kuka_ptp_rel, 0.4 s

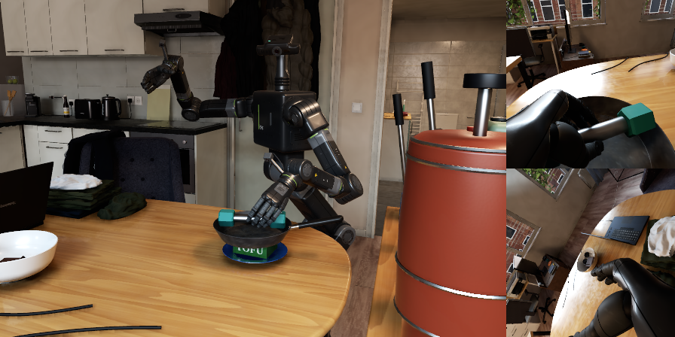R joints 83 41 -39 101 -95 69 -73, 516 -78 1312, 4 98 -20, 92 -12 -38, 96, tips 15 -12 123, 21 106 124, 4 106 125, -13 107 122, -28 104 102. L joints -19 29 40 119 34 -58 48, 379 519 899, 55 -22 -81, -57 -80 -18, 18, tips 16 -29 124, 22 -64 126, 4 -61 125, -13 -56 122, -27 -64 109. Torso joints 306. Camera 889 1597 1306, -42 -88 -21, -91 42 1

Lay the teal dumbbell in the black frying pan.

L: PTP_REL {A1 0.02, A2 -0.76, A3 -0.79, A4 -1.09, A5 -0.55, A6 1.52, A7 -0.64}
L: GRIP(3.0)
L: SET_thumb({thumb_x -2.1, thumb_y 0.2, thumb_z 0.0})
L: SET_index({index_x 0.0, index_y 1.2, index_z -0.9})
L: SET_little({little_x 0.3, little_y -1.0, little_z 1.1})
